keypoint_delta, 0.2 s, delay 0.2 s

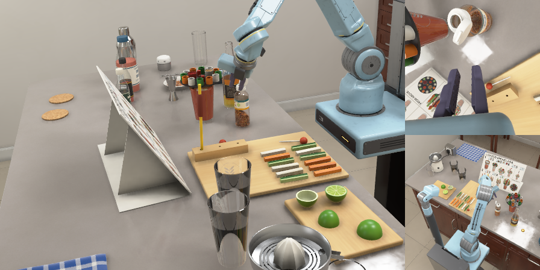R 71 548 1479, -19 91 37, 89 32 -33, 19. Base. Camera 714, -3 43 90, 100 8 0

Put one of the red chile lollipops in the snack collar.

R573534458468487494464484528 B500500500
